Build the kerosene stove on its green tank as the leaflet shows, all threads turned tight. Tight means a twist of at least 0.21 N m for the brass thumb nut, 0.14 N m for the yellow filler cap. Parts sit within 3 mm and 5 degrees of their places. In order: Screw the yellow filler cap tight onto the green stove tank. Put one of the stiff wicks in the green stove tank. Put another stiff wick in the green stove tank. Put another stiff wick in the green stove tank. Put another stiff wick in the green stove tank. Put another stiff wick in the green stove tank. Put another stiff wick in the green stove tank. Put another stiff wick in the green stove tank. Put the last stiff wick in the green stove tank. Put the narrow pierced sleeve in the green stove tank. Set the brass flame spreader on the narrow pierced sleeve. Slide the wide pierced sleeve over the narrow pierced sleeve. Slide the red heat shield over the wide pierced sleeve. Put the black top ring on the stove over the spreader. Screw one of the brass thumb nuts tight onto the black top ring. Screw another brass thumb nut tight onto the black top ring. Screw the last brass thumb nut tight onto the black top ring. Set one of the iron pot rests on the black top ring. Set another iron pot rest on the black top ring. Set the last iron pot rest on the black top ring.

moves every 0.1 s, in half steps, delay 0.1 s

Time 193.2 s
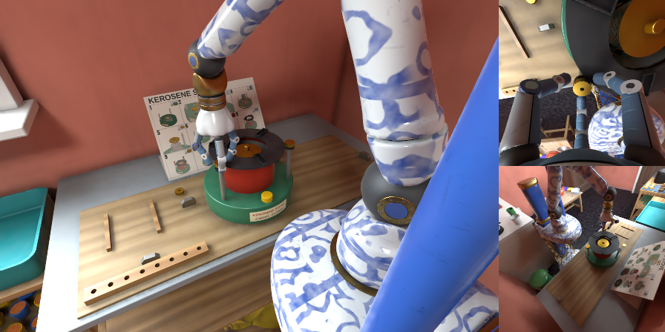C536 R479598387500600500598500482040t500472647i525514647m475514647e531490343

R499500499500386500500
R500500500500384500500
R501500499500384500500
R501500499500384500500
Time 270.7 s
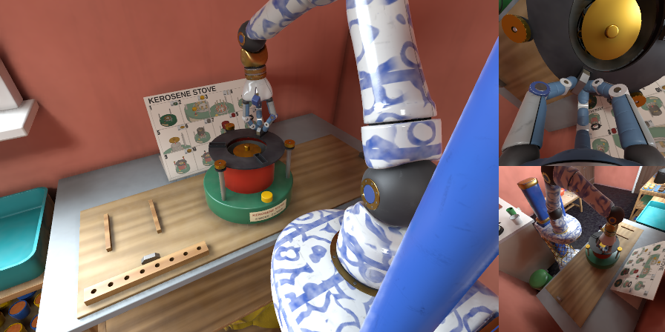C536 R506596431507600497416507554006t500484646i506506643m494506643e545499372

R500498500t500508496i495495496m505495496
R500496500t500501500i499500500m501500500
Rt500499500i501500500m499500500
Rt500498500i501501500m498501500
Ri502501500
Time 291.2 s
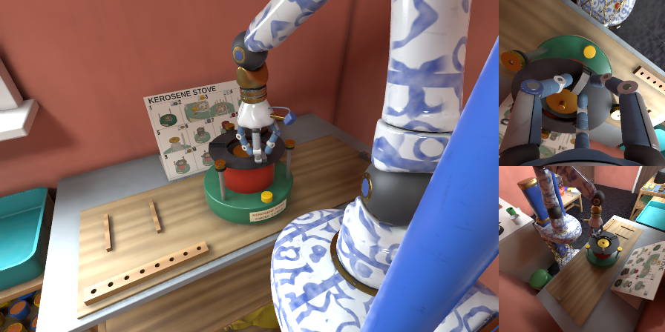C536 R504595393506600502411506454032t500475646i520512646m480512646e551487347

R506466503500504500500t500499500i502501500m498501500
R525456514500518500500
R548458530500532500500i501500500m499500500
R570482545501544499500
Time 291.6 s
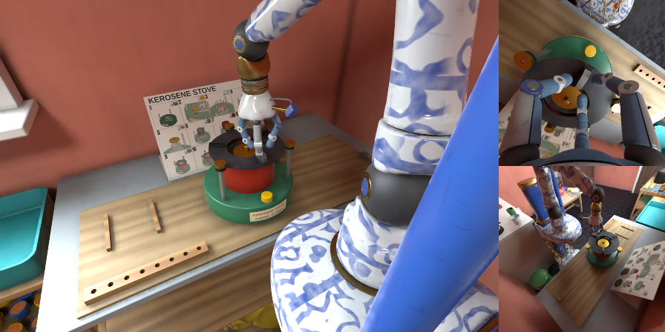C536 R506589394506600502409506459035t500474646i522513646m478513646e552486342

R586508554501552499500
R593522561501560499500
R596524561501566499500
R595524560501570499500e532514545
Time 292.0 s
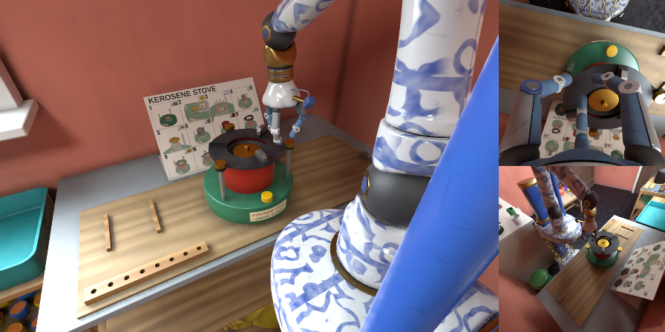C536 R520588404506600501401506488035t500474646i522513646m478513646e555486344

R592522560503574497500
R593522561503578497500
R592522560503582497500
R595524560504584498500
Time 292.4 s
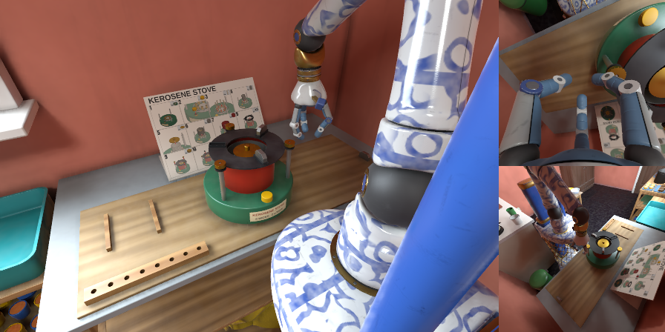C536 R542594418507600497411508545035t500474646i522513646m478513646e561489353

R595524560504584498500
R593524558504586498500
R592522560506586497500
R595522560506586497500
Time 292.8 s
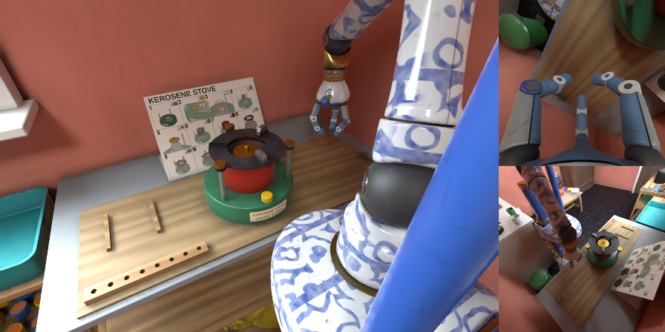C536 R561599430505600494454507588035t500474646i522513646m478513646e567494364

R593522558507584498500
R595524560506582500500
R592526560506580500500
R590532558507576498500
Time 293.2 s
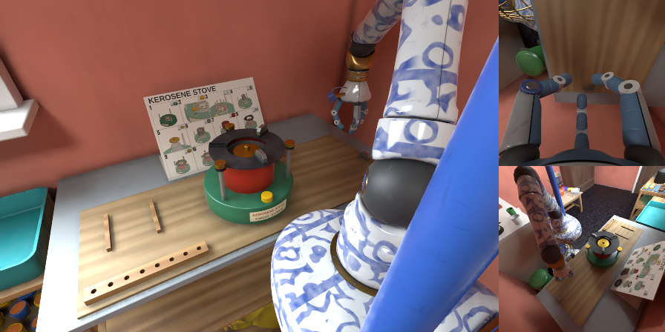C536 R581604442502600495513505599035t500474646i522513646m478513646e573502374

R586542557507572498500
R577558552507568498500e536562549
R566576544506562500500
R550592532506556500500
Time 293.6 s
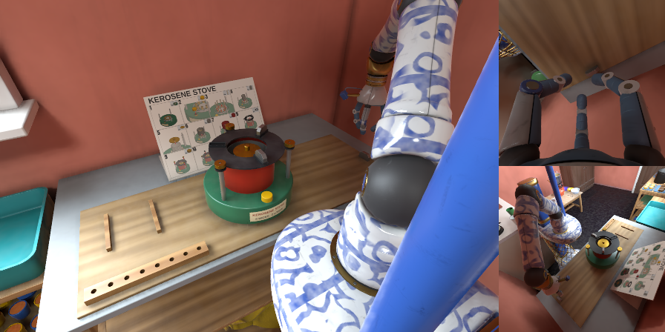C536 R599613454500600497562502579035t500474646i522513646m478513646e580514385

R531596523506548500500
R515582514504536498500
R503560506504522498500
R499532501504510498500
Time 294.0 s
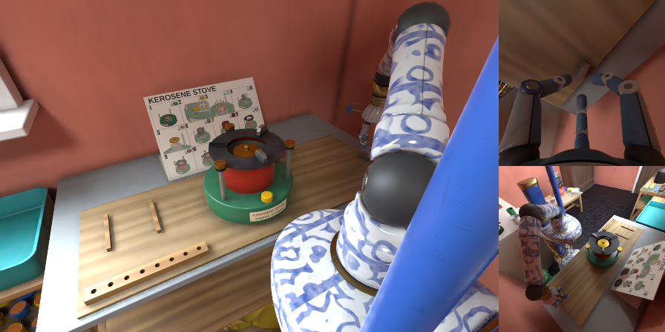C536 R607632459500600499585501552035t500474646i522513646m478513646e584527393

hold
hold
hold
hold
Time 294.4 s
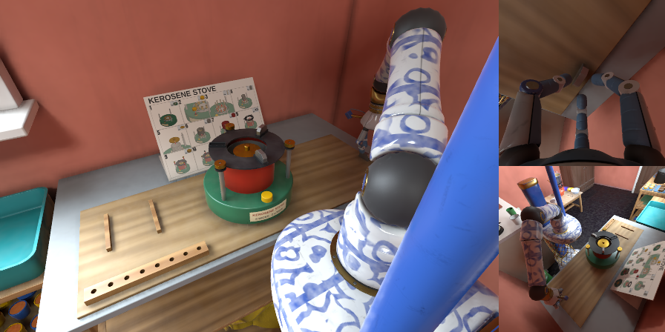C536 R607636459500600500588500548035t500474646i522513646m478513646e584528394

hold
R497500500
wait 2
R500502500
R501510501
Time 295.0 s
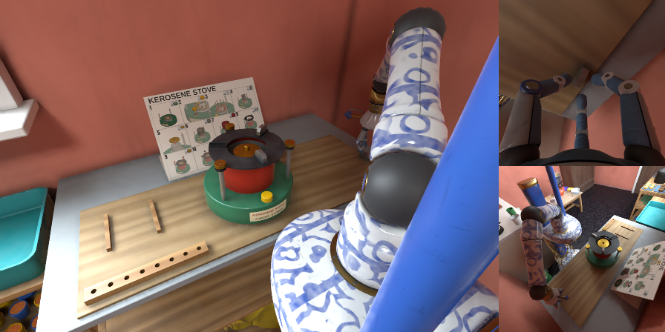C536 R607636459500600500587499549035t500474646i522513646m478513646e583528394

R503522500499500501500
R503528500
R500526500
R500516500
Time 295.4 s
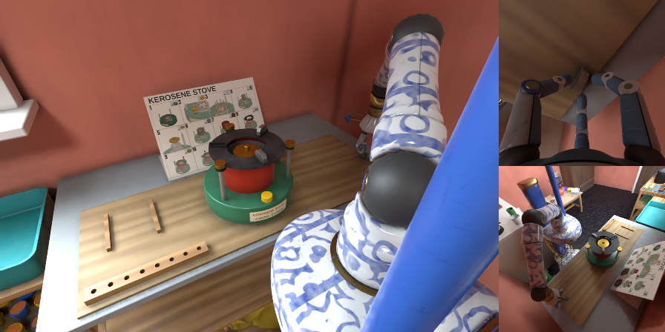C536 R607641459500600500587500549035t500474646i522513646m478513646e584531395

hold
hold
Rt500502500i498499500m502499500
Rt500508500i493496500m507496500
Rt500511500i490494500m510494500
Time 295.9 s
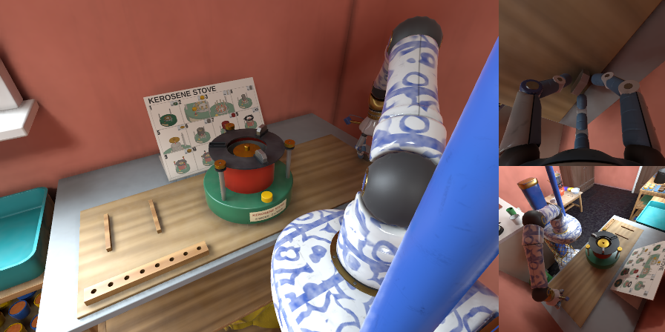C536 R607642459500600500587500549035t500474646i522513646m478513646e584532396

Rt500502499i497498499m503498499
Rt500507497i490494495m510494495
Rt500499500i497498500m503498500
Rt500505499i494496498m506497498
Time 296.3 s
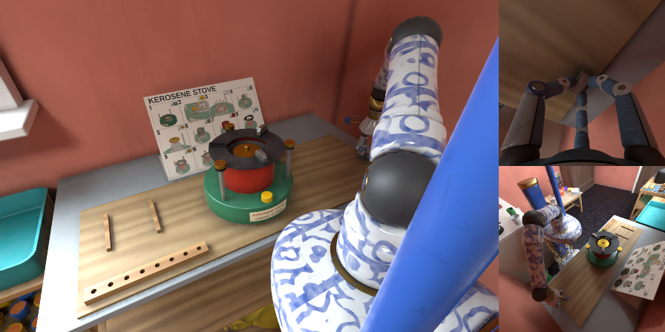C536 R607642459500600500587500549019t500481645i515508645m485508645e584532396

Rt500511496i490493495m510494495
Rt500517492i484490489m516490489
Ri486490490m513490491
Rt500516492i490490493m509490494
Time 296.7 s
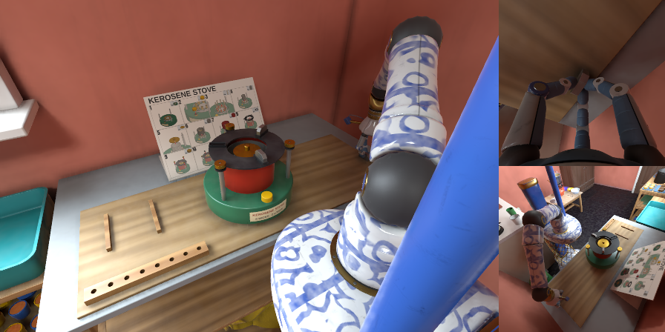C536 R607642459500600500587500549010t500483646i509507644m492507644e584532396

Ri491489493m507489494
Ri492489493
R500496500
R500478500500498500500
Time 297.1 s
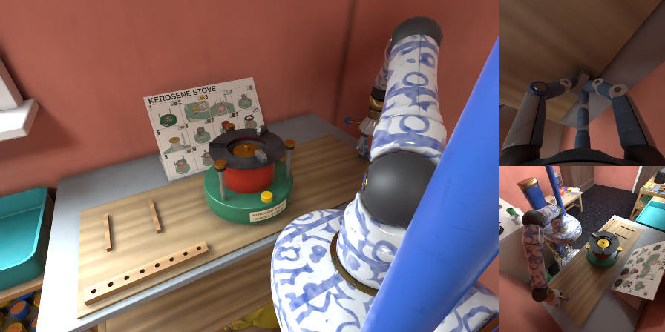C536 R607642459500600500587500549007t500484646i506506643m494506643e584532396

R499454499500496500500i493488493m506488494
R491426498500494500500
R483404495500490500500
R468394490499486501500
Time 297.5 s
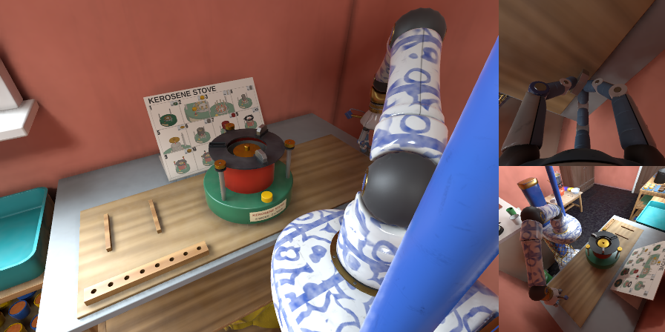C536 R606633459500600500586500551007t500484646i506506643m494506643e583527393

R457398485497484500500i494487494m505487495
R440408480497484500500
R425418475497482500500
R412434471497480500500
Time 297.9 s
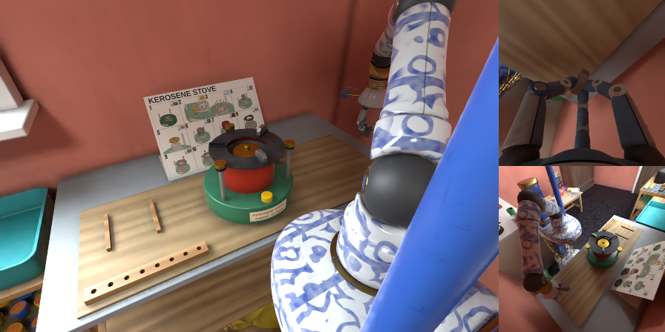C536 R598613456500600500580500560006t500483646i507506643m494506643e577514386

R405448470497480500500t500517491i495488494m504487494
R399462468497480503500
R395470466497478503500i496487494m503487495e469466466
R394474465496476502500e470470467
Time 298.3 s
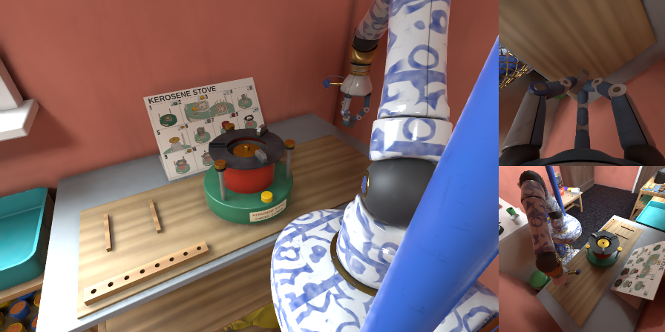C536 R579601450500600499571501570006t500483646i507505644m494505643e568503377

R394476465497476500500
R394478465499478501500t500518490m502487495
R394476465497478503500i497487494
R395476466497476503500
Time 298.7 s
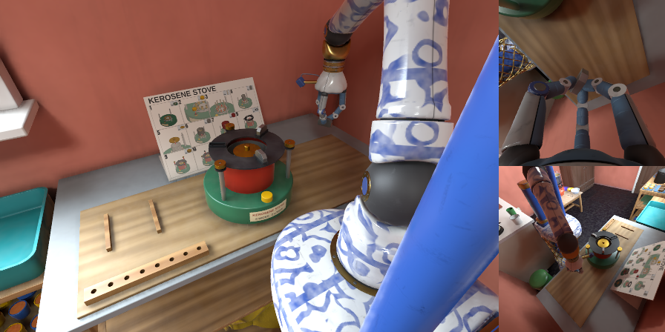C536 R557596443500600498558502581007t500483646i507505644m494505643e561497370

R394476468497476503500
R394476465496476502500
R394476465497476500500
R395476466499478501500i498487495m501488496
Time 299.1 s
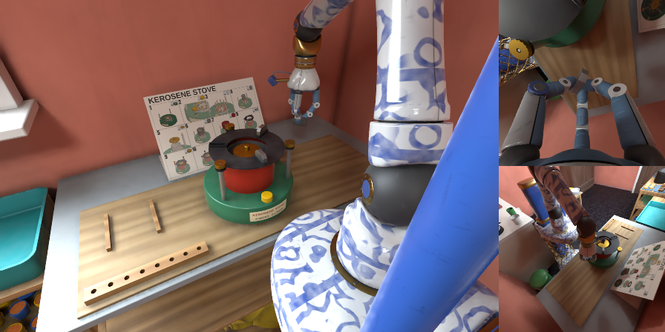C536 R535591435499600496543504590007t500483646i507505643m493505643e555495366

R395476466497478503500
R395476466497478503500
R397478465497480503500
R395476466499480501500
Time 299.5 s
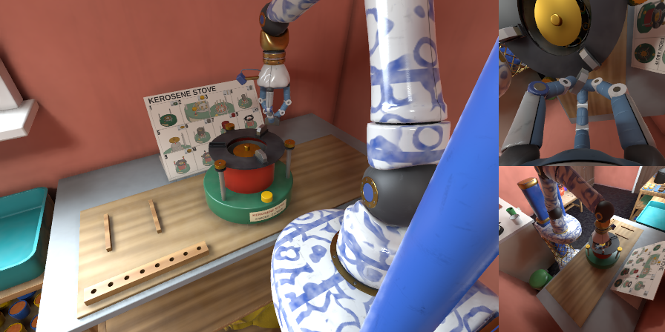C536 R513586428500600494528506596007t500483646i507505643m493505643e548494364

R394476465499482501500
R394478465499482501500
R397484465497484503500e468516514
R408512470497486503500e467522521
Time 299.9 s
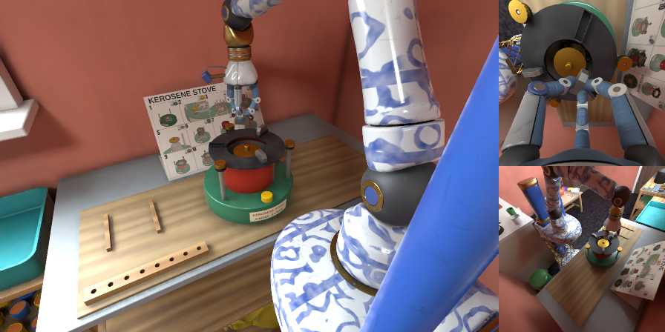C536 R491582421500600493515507599007t500483646i507505643m493505643e541495364

R424542476499488501500e466524526
R454558485500492503500t500519489
R480554492500494503500
R499532499
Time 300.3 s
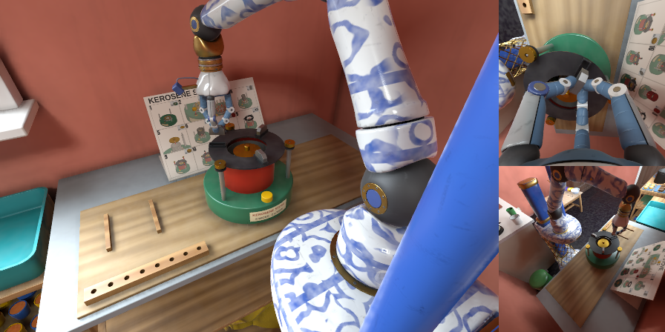C536 R475588415500600492506508599007t500483646i507505643m493505643e534500369

R501512501
hold
hold
hold
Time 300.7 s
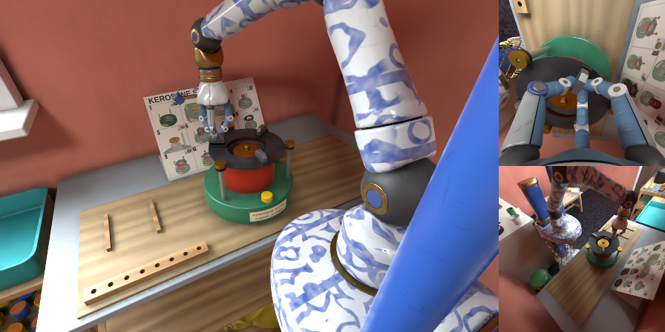C536 R474593415499600492505508600007t500483646i507505643m493505643e533501370

R500498500
R500502500501502499500
R501510501506504497500
R501516501506502497500
R500516500
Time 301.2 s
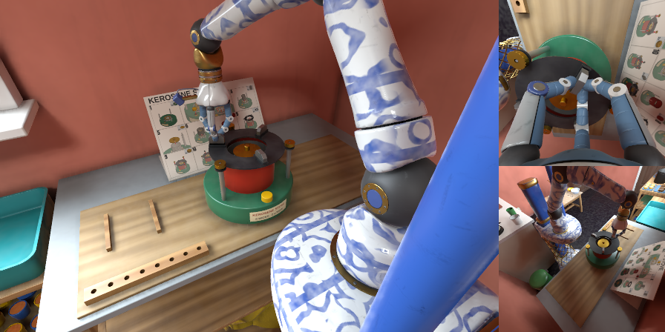C536 R474594415500600494506506600007t500483646i507505643m493505643e533501370

R501514499
hold
hold
hold
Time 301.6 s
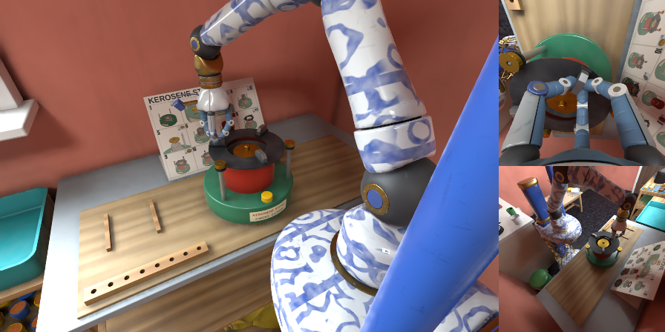C536 R475596415500600495506505600007t500483646i507505643m493505643e532501370

R500498500t500515493i496494497m503495498
R500496500t500505498i499497499m500497499
Rt500499500i501500500m499500500
Rt500498500m499500500
Rt500498500i502500500m498500500
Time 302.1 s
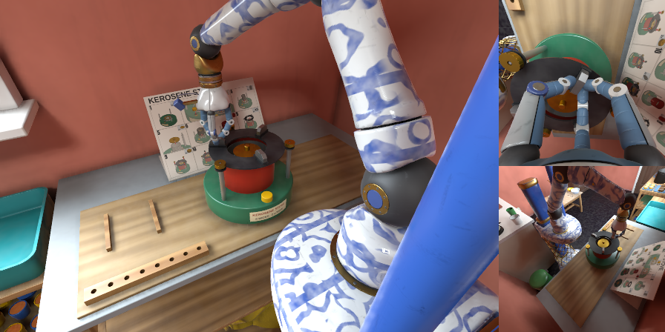C536 R475596415500600495506505600009t500481646i507506644m493506644e533501370

Rt500498500i503501500m497501500
Rt500495500i508504501m492504501
Rt500494500i512506502m489505502
Rt500496500m490505502
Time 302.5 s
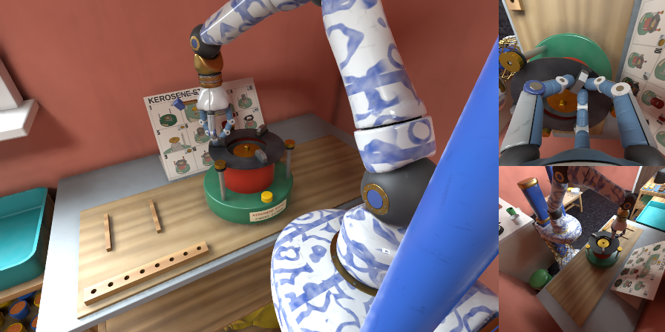C536 R475596415500600495506505600018t500477646i512508644m488508644e533501370

Rt500499500m493503502
R500496500t500501500m496502501
R500484500i502501501
R504468496t500497500i504502500m495502500
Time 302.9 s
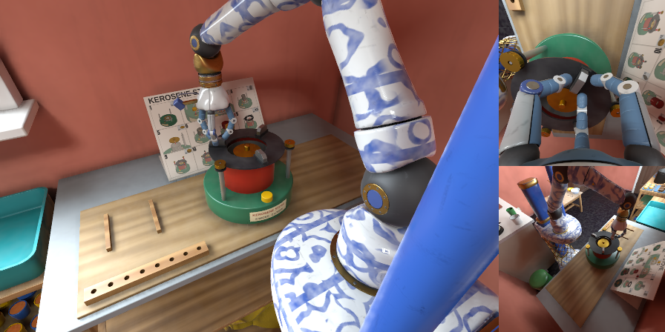C536 R475595415500600495506505600032t500475646i520512646m480512646e533501370

R521462471t500491500i509505500m491505500
R540462444503502500500t500486500i513507500m487507500
R553464424t500483500i516509500m484509500
R560468414503500500500t500482500i517509500m483509500
